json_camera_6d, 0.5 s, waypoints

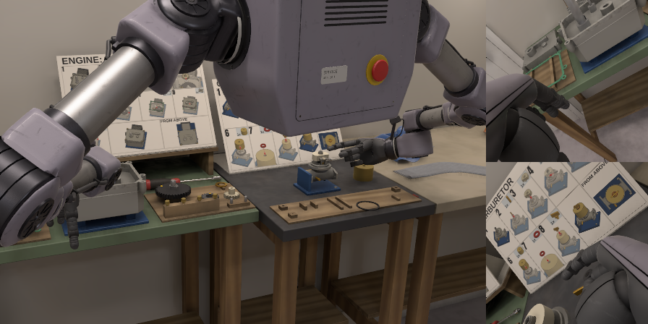R 271 -27 1640, -96 24 -15, -18 -11 98, 50, tips 15 2 124, 24 91 126, 5 44 74, -11 40 67, -27 37 59. L -337 129 1082, -2 95 32, 55 28 -79, 96, tips 15 12 123, 26 -105 124, 5 -106 125, -16 -106 122, -40 -102 103. Base. Camera 597, 2 -95 -32
{"right": {"position": [0.271, -0.027, 1.640], "rotation": [-0.220, -0.964, -0.149, -0.180, -0.110, 0.977], "gripper": 0.050, "thumb": [0.015, 0.002, 0.124], "index": [0.024, 0.091, 0.126], "middle": [0.005, 0.044, 0.074], "ring": [-0.011, 0.040, 0.067], "little": [-0.027, 0.037, 0.059]}, "left": {"position": [-0.337, 0.129, 1.082], "rotation": [0.834, -0.164, 0.527, 0.552, 0.280, -0.785], "gripper": 0.096, "thumb": [0.015, 0.012, 0.123], "index": [0.026, -0.105, 0.124], "middle": [0.005, -0.106, 0.125], "ring": [-0.016, -0.106, 0.122], "little": [-0.040, -0.102, 0.103]}, "base": [0.000, 0.000, 0.000]}

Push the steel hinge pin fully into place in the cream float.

{"right": {"position": [0.269, -0.023, 1.662], "rotation": [-0.264, -0.929, -0.258, -0.150, -0.225, 0.963], "gripper": 0.050, "thumb": [0.015, 0.003, 0.124], "index": [0.024, 0.091, 0.126], "middle": [0.005, 0.043, 0.075], "ring": [-0.011, 0.040, 0.066], "little": [-0.027, 0.037, 0.059]}, "left": {"position": [-0.337, 0.129, 1.082], "rotation": [0.834, -0.164, 0.528, 0.552, 0.280, -0.785], "gripper": 0.096, "thumb": [0.015, 0.012, 0.123], "index": [0.026, -0.105, 0.124], "middle": [0.005, -0.106, 0.125], "ring": [-0.016, -0.106, 0.122], "little": [-0.040, -0.102, 0.103]}, "base": [0.000, 0.000, 0.000]}
